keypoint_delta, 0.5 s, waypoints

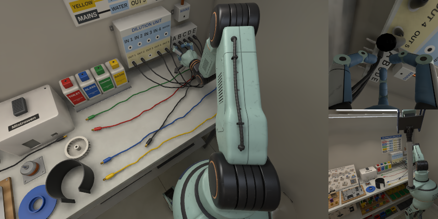R 78 566 755, -47 5 88, 4 -100 8, 28, tips 0 -23 133, 19 11 133, -19 11 133. Base. Head -32 58. Camera 695, 0 85 53, 100 0 0

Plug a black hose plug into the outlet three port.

R509416390554554498540567516t500500500i500500499m501499501 B501500500
